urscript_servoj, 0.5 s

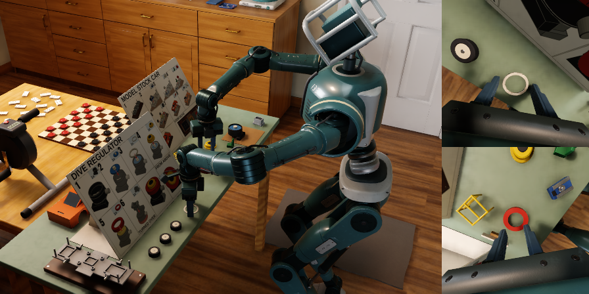R joints 93 -1 -103 69 -83 79 -51, 487 62 85, 1 0 -100, -87 -50 -1, 33. L joints 92 55 -114 95 -91 68 -125, 468 305 14, -1 0 -100, 26 -97 0, 62. Torso joints 343. Base. Camera 32 1527 1090, 22 -81 -54, -96 -27 1
servoj([1.6160, -0.0100, -1.7913, 1.2075, -1.4572, 1.3778, -0.8890]) # right
rq_move(178) # right
servoj([1.6007, 0.9516, -1.9827, 1.6594, -1.5814, 1.1868, -2.1777]) # left
rq_move(112) # left
set_torso([0.343])
set_base([0.000, 0.000, 0.0000])

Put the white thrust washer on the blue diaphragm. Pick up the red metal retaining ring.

servoj([1.5451, -0.0252, -1.8310, 1.1751, -1.5008, 1.3195, -0.8946]) # right
rq_move(65) # right
